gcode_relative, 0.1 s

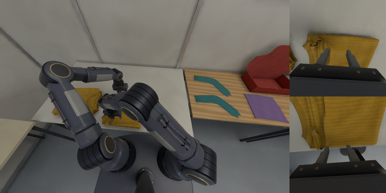R 294 243 116, 0 -1 -100, 0 -100 1, 52. L 504 244 116, 0 -1 -100, 0 -100 1, 52. Base. Head 6 56. Camera 44 10 795, 55 5 -83, 10 -100 0

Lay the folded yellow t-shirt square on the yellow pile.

T1 G91 G1 X1.3 Y-16.8 Z0.0 A0.3 B0.0 C0.0 S52.3
T2 G91 G1 X-0.8 Y-16.8 Z0.2 A0.2 B0.0 C0.0 S52.3
